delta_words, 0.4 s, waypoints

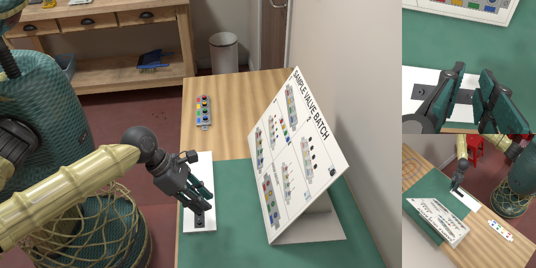R -70 683 554, 53 85 -7, -13 0 -99, 23. Base. Camera 766, -6 64 77, 99 10 0

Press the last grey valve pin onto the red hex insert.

R down 18 near 16 cw 1 B500500500
